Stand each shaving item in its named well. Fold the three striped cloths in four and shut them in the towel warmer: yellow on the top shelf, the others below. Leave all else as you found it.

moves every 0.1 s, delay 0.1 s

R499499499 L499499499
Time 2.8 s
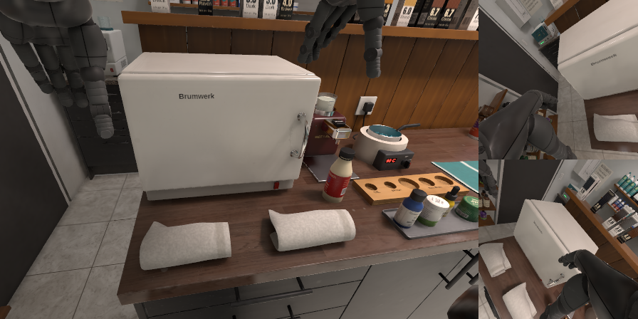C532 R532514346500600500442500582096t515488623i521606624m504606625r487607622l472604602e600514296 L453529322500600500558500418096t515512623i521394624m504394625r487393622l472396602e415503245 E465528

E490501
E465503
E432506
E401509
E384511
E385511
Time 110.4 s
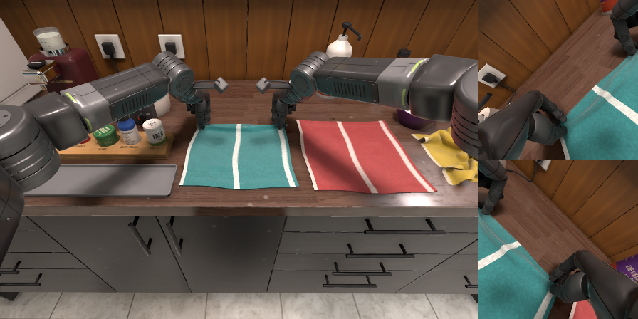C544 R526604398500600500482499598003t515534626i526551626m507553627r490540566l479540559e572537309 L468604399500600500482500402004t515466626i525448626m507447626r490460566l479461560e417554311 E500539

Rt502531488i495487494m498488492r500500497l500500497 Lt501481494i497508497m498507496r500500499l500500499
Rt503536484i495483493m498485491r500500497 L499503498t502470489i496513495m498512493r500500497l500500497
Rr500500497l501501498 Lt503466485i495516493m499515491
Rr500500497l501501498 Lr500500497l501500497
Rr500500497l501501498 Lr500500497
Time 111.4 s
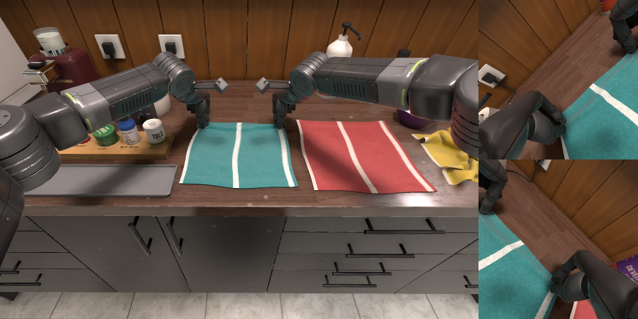C544 R525604398500600500481500598001t514536626i520552626m508552626r490541558l479541553e571537309 L468604398500600500481500402000t515464625i523451625m504451624r491460559l479461554e417554311 E500539

Rl500501499
Rr500501499 L499503499r499499499
Rr499502499 Lr499499499l500499499
hold
Lr500499499l500499499
hold
Lr500498499
R501504499
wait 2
R501500498 L499499499
R501497497 L499495498
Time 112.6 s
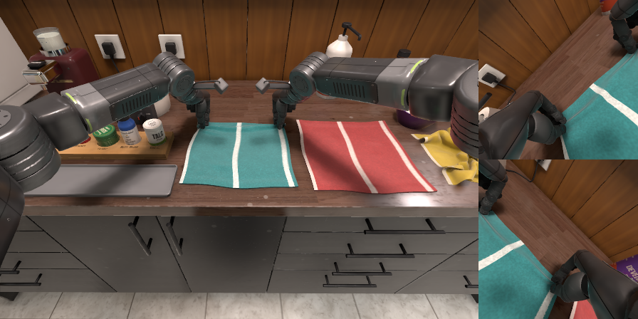C544 R525604398500600500482500598001t514536626i520552626m508552626r490543556l478542551e571537310 L468604398500600500482500402000t515464625i523451625m504451624r490457556l478459551e417554311 E500539

R501491496 L499489496
R501484494i499482492 L499483494
R500481490501500500500 L499481490502500499500
R500483487502500500500 L499482487
R500485486502500500500 L499484486502500499500
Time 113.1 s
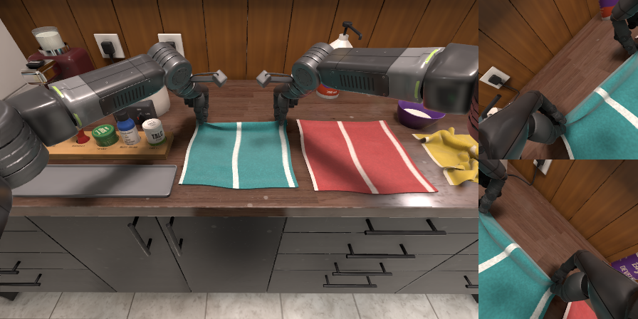C544 R525598395500600501482499598001t515536626i521553626m508552626r490543556l478542551e574533307 L468598395500600501482501402000t515463625i523451625m504451624r490457556l478459551e414551309 E500539

R500486487502500500500e512495494 L500486487502500500500
R500488488502500500500 L500488488502500500500
R500490489 L500490490
R500491492501500500500 L500491492501500500500
R500495494 L500494494
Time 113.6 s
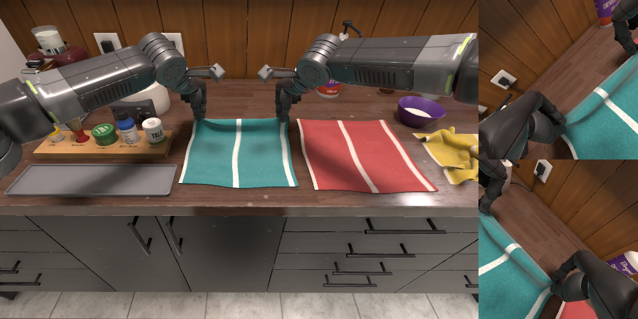C544 R525592389500600504482496598001t515537626i521553626m508552626r490543556l478542551e579528303 L468592390501600504482504402000t515463625i523451625m504451624r490457556l478459551e408548307 E500539

R500497497 Le500496499
L500499498
R500499499
hold
hold
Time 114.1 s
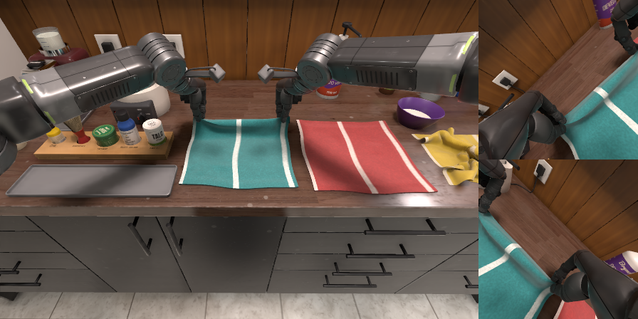C544 R525592389500600504482496598001t515537626i521553626m508552626r490543556l478542551e580527303 L468591389500600504482504402000t515463625i523451625m504451624r490457556l478459551e407547306 E500539

hold
R500496494502500501500 L500496495502500499500
R500494489503500501500 L500494490503500499500
R500492483505499501500 L499491484505500499500
R499491480506499501500e516493489 L499490480506500499500
R499489477506500501500e521498488 L499489478507500499500
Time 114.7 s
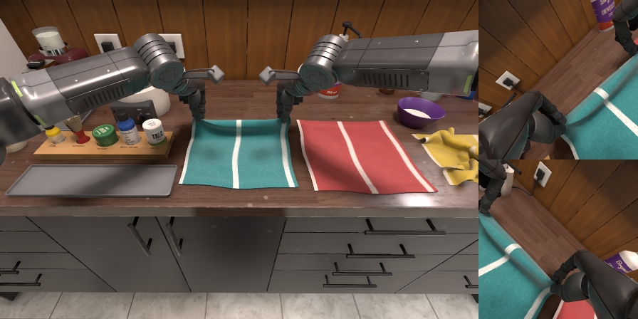C544 R525590385499600508481492598001t515537626i521553626m508553626r490543556l478542551e583525300 L468590386502600508482508402000t515463625i523451625m504451624r490457556l478459551e404546304 E500539

R499489475507500502500e520498488 L499489476507500498500m501512493
R499490473508500502500 L499491474507500498500
R499493472508500502500 L499494473508500498500
R499497471508500501500 L499498474509500499500
R499501471508500501500 L498502474509500499500e485504489
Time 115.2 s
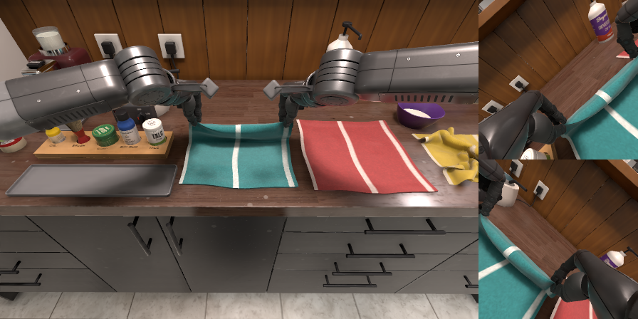C544 R525585374496598521482478596001t515537625i521553626m508553626r490543556l478542551e593522294 L468585375505598522482522404000t515463625i523451625m505451625r490457556l478459551e393546298 E500539

R499504471509500502500 L498503474508500499500e485506489
R498505471509500502500 L498504474508500498500e486507489
R498507471509500502500 L499506474508500498500e487510490
R498507473509500502500 L499508475509500498500e488510490
R499512475509500502500 L499512477509500498500e491515492
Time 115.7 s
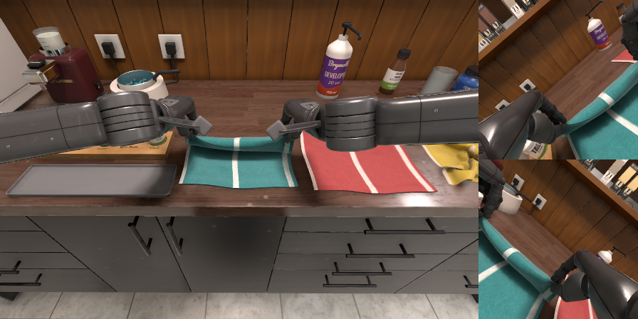C544 R524587360493593536483463591001t515537625i521553626m508553626r490543556l478542551e601527290 L467587363507593536483537409000t515463625i523451625m505450625r490457556l478459551e385549293 E500539

R499515477508500501500 L499515479508500499500
R500519478508500501500t504533485 L499518480508500499500
R499518479508500501500 L499518480508500499500
R499516481507500502500e502517505 L500516482507500498500
R499513485506499502500 L500513486506500498500
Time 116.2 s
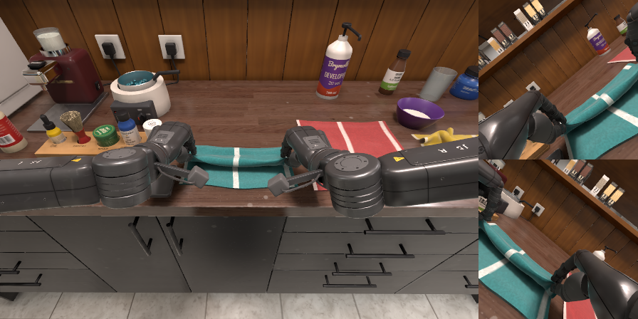C544 R524595349491586550484449585001t515538625i521554627m508553626r490543556l478542551e605537292 L466595353509586550484551415000t515463625i523451625m505450625r490457556l478459551e381558289 E500539

R500510489504500501500 L500510490504500499500e498509497
R500506492503500500500 L500506493503500500500
hold
hold
L500499499
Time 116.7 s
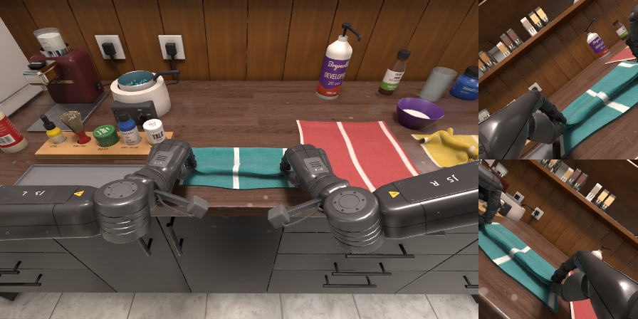C544 R523600345489582556485443581000t515538625i521554627m508553626r490543556l478542551e605542293 L466599348511582556485557419000t515463625i523451625m505450625r490457556l478459551e380563288 E500539

hold
R500499499
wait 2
R500500500 L500500500
R500501502 L500500501
R500501503 L500501502
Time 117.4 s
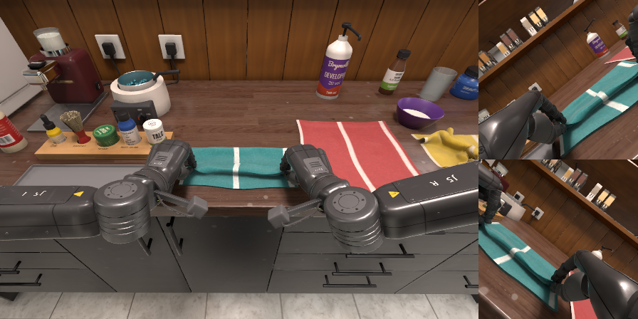C544 R523600345489582556485443581000t515538625i521554627m508553626r490543556l478542551e605542293 L466600348510582556485557419000t515463625i523451625m505450625r490457556l478459551e380563287 E500539

R500500503 L500501502
R500500501
hold
hold
hold
Ri498481492 Li496515493
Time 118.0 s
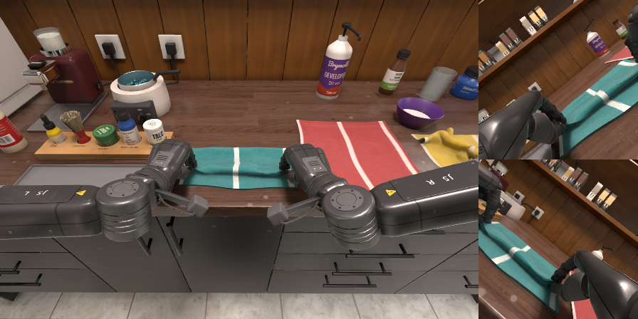C544 R523600346489582556484443581000t515538625i521554627m508553626r490543556l478542551e604542294 L466600349511582556485557419000t515463625i523451625m505450625r490457556l478459551e380564288 E500539

Rt503522490i499488495m497492494r500499502l501499501 Lt502479491i499507496m500505495r500501502l500501501
Rt501503497i502503499m498505498r500499503l501499503 Lt500497497i500492501m501492499r500502505l501502505
Rt500488499i502512499m499514499r500498508l501498504 Lt500510499i500482501m501483500r500504507l501503506
Rt500486500i502517500m500515500r500499505l501498507 Lt499515500i499481500m501482501r500502507l501501506
Rt500486501i501514499 Li499485499m500487501l500500504
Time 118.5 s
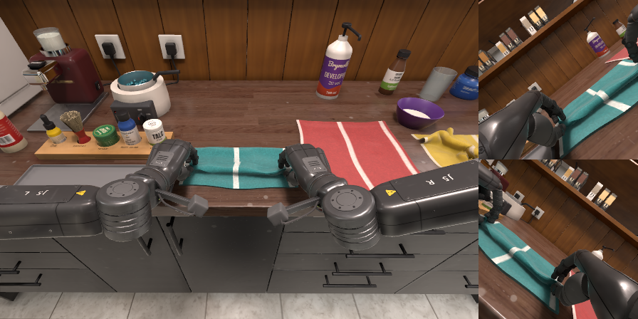C544 R523600346489582556485443581013t515533624i523561626m506563625r490541561l479540555e604542294 L466600349510582556485557419012t515466623i524440626m506438624r490460562l479461556e380564288 E500539

Rt500494500i500505499m500504500r500500502 Lt500506501i500494500m500496501r500500502
Rt500499500r500500502l500500501 Lt500501500i500499500r500500502
Ri500498500m500499500r500500502 Lm500501500l500500501
Lt500499500
Rr500499501
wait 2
R500497501497499499500 L501497500497502501500
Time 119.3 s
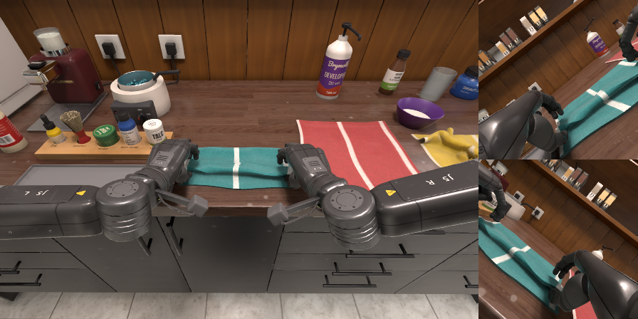C544 R523600346489582556485443581029t515525624i524569625m506569625r490540566l479539559e604542294 L466600349510582556485557419029t515475624i524431625m506431625r490460566l478461560e380564288 E500539

R500495503494497498500 L501495502494503502500
R499493505491495497500 L501493504491504503500
R499492506488494496500 L501492505488505503500
R499490507486493496500 L502490506486506504500
R499489508485493496500 L502489506485507504500
